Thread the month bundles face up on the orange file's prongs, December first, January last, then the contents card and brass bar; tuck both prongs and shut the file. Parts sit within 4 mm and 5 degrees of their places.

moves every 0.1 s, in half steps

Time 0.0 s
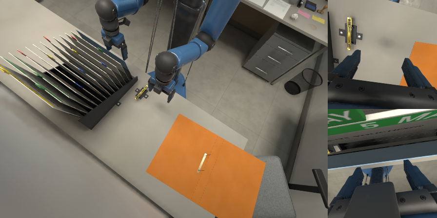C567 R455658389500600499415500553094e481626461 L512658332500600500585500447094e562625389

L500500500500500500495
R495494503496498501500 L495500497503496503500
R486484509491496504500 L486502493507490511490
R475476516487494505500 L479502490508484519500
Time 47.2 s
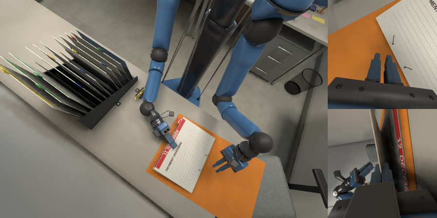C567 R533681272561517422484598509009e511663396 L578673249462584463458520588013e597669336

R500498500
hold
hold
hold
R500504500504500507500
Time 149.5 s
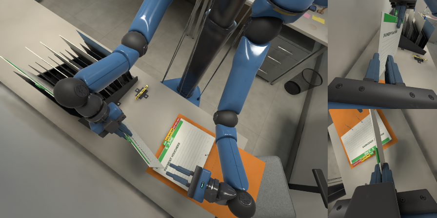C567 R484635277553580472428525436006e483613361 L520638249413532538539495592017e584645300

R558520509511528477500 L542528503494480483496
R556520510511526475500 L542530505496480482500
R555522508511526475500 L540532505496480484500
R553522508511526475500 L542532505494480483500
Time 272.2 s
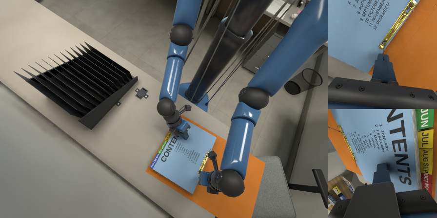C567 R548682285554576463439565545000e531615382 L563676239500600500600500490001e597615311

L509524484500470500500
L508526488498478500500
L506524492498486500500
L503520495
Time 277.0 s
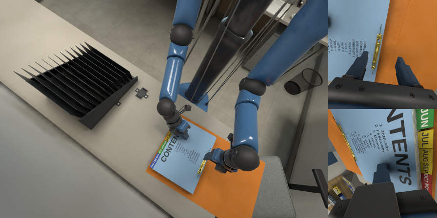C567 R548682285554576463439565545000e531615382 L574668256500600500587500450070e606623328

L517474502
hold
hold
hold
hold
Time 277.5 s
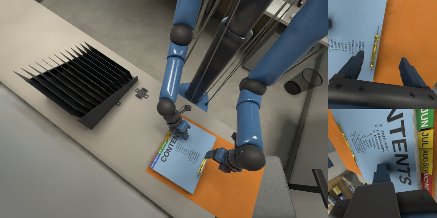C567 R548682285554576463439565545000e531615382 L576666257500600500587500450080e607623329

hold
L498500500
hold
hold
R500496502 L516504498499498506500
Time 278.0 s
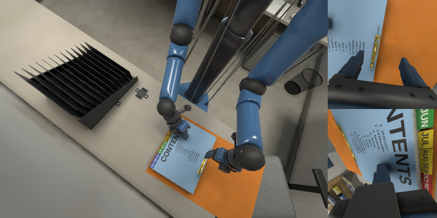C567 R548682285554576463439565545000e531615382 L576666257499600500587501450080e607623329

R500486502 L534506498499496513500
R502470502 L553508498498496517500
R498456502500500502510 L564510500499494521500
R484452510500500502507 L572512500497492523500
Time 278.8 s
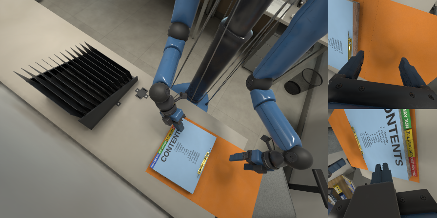C567 R536664292550577461437563545004e529619391 L607671255465593496586531460080e618625337

R422454545495500507511 L594512497498490527500
R418454545495500507500 L594512497497490530500
R414454546495502507514 L593512495497490530500
R412454547495502507500 L591512495498490527500
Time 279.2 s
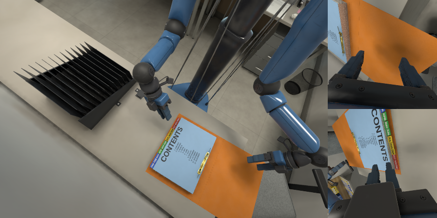C567 R518653303545579457434561544018e526621398 L627674254445583491580550466080e625624333

R413454549495502507504 L590510498498492527500
R414454546495502507500 L588508498498492527500
R418456544495502507500 L584508497498490525500
R425460540497500505500 L575508497499492523500
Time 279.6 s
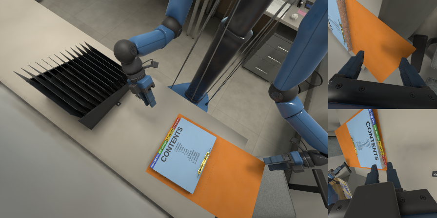C567 R500644314540579454432559543022e522622402 L646676253429569485570565470080e637620324

R433464538497500505500 L567508497499494521500
R443468529497502505500 L557508497500494516500
R458476522499502504500 L543508498501494512500
R476488514 L522506499499498506500
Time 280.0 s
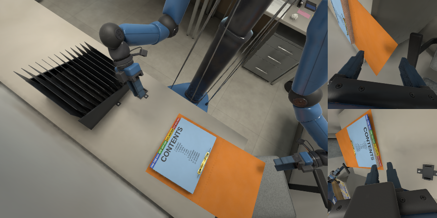C567 R489637320537580452430558542022e517621402 L657677252422560482562573472080e651612316

hold
hold
hold
hold
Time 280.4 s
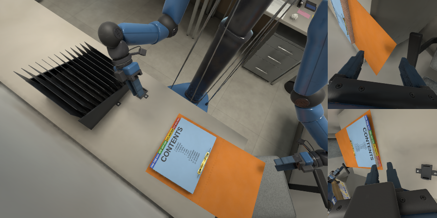C567 R488638320537580453430558543022e517621402 L657677252422560482562573472080e652611315

hold
L500498502
hold
L500500502
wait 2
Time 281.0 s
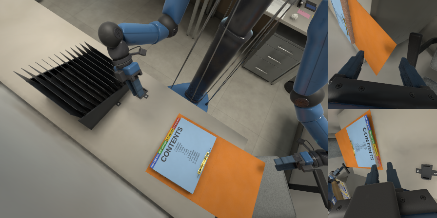C567 R488638320537580453430558543022e517621402 L658677252422560482562573472080e652612316

L476520493
L450542487
L433554485
L429556484500498500500
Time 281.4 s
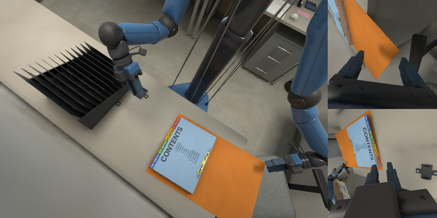C567 R489638320537580453430558543022e517621402 L648685250422560482562573472080e648612314

L439546485
L458530489500500500460
L488492491500500498500
L510458491497500495460
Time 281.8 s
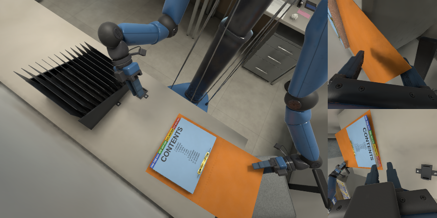C567 R488638320537580453430558543022e517621402 L639690248422560482563573472080e645613313

L513438493493502489500
L501426494493504487460
L485416497491504486470
L470410503490504484479
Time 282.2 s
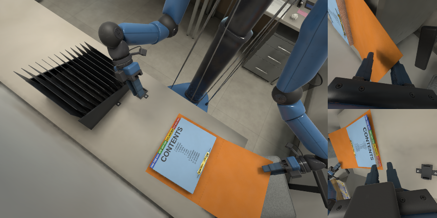C567 R489637320537580453430558543022e517621402 L640675246428567480569564467033e637619322

L459412507490504484500
L453414511490504484495
L448418516490504484500
L441424520490504484495
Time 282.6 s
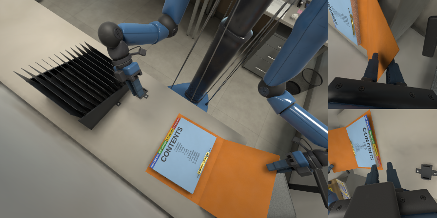C567 R488638320537580453430558543022e517621402 L630656249437574476576552460021e628624331

L433432521490504484500
L428438525492504483497
L426448527492504483500
L430458526493504485500
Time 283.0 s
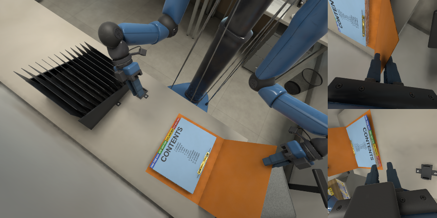C567 R488638320537580453430558543022e517621402 L615643254447580472581538455014e621626340

L445470521493504489500
L462482513496504493500
L481492506497502497500
hold
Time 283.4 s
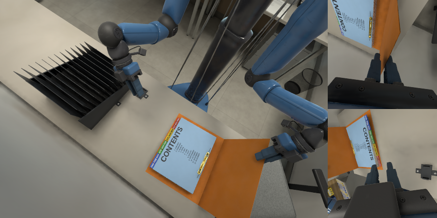C567 R488638320537580453430558543022e517621402 L606638258452583470582531452014e618626344

hold
L500500500500500500487
hold
hold
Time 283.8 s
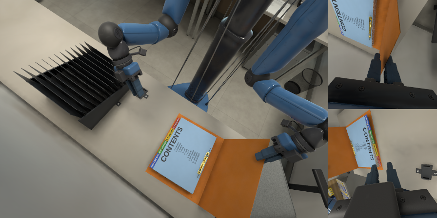C567 R488638320537580453430558543022e517621402 L606638258452582470582530452013e618626344

hold
hold
hold
L497498503500500498500
L476486514493500487500
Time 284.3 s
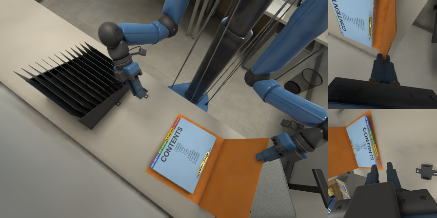C567 R488638320537580453430558543022e517621402 L606638258452583470583530452004e618626345

L453474527486500474500
L436470535482500467500
L431472538482500467500
L433478538483500469500
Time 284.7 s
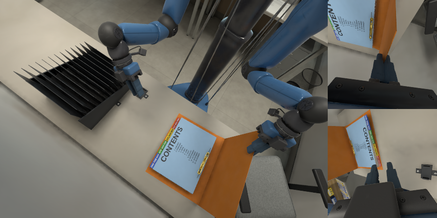C567 R488638320537580453430558543022e517621402 L593632265472587459587505450004e617627354

L435484538483502469500
L433492538483502469500
L431496538483500469500
L431502538483500469500
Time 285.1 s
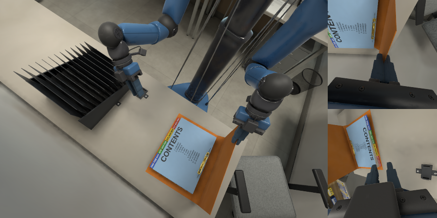C567 R489638320537580453430558543022e517621402 L579630273493585447584477452004e621626358

L427508541483502469500
L425516542483502469500
L427522541483500469500
L431528538482500467500
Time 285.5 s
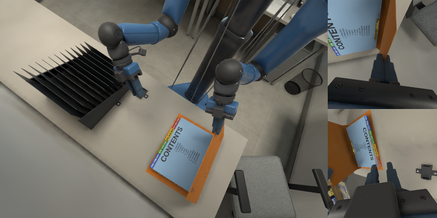C567 R488638320537580453430558543022e517621402 L563634282512576436576451457004e619627353

L433534538482502467500
L436540535483502469500
L444544531483500469500
L462532523489500480500
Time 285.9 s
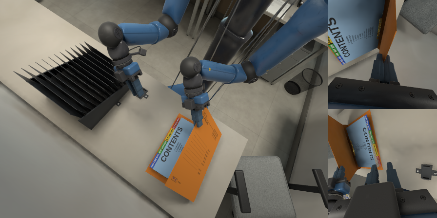C567 R488638320537580453430558543022e517621402 L549642290529560425560428466004e608626350

L482512510496500493514
L497502503
hold
hold
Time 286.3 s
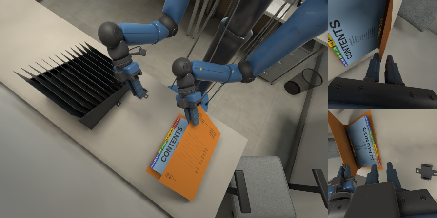C567 R488638320537580453430558543022e517621402 L547644292531557424558425467018e606626350

L500500500502500500511
L493514504
L482532510499500496500
L471552519499498494500
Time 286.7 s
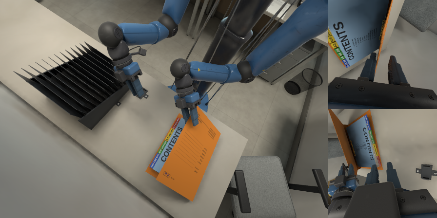C567 R488638320537580453430558543022e517621402 L545647293532557424557425467029e604626350

L465566525499498494500
L465574526501498496500
L469578526501498496500
L476576520502498498500
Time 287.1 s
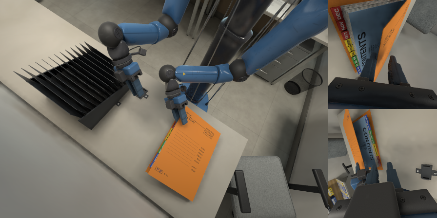C567 R488638320537580453430558543022e517621402 L538663298536555425554422469029e596624350

L483572514502498500500
L490560510502498500500
L494546508
L497532505502500500500
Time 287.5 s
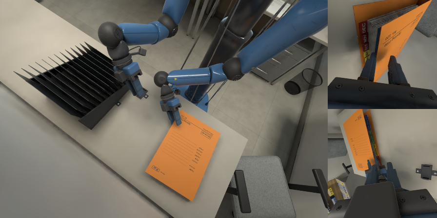C567 R488638320537580453430558543022e517621402 L535677301538555425554422469029e590622350

L498522502
L498514502500500498500
L500510500497500497500
L497506503
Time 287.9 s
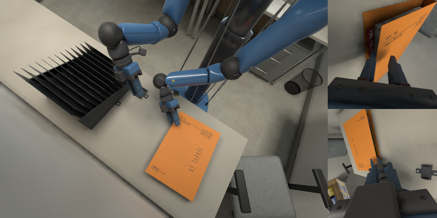C567 R488638320537580453430558543022e517621402 L535681301539554425552420470029e587622350

L491502506
L478498513
L466496520
L464478521
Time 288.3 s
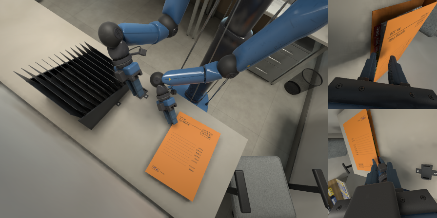C567 R489638320537580453430558543022e517621402 L530681304539554425552420470029e582620350

L471452515
L482438510
L493440506
L500460500
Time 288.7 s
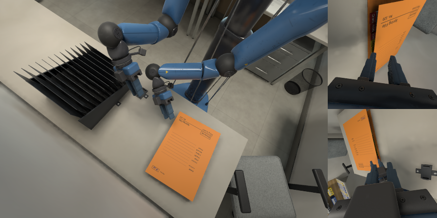C567 R488638320537580453430558543022e517621402 L526669307539554425552420470029e581619351

hold
L500498500
hold
hold
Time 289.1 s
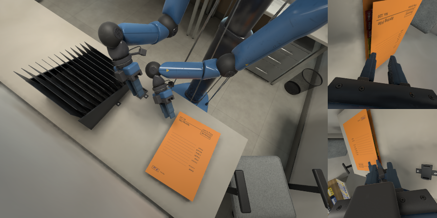C567 R488638320537580453430558543022e517621402 L526667307539554425552420470029e581619351

hold
hold
hold
hold
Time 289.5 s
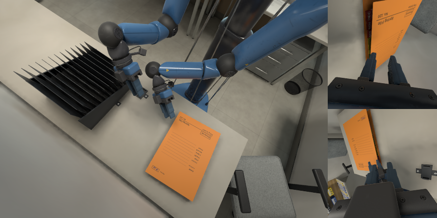C567 R488638320537580453430558543022e517621402 L526667307539554425552420470029e581619351

hold
hold
hold
hold
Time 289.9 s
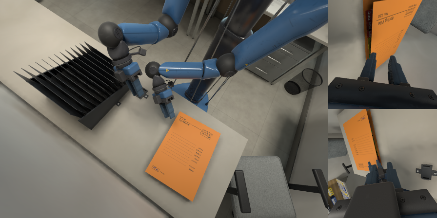C567 R488638320537580453430558543022e517621402 L526667307539554425552420470029e581619351

hold
hold
hold
hold
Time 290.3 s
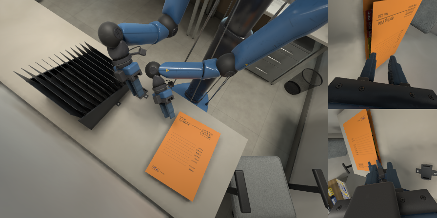C567 R488638320537580453430558543022e517621402 L526667307539554425552420470029e581619351

done
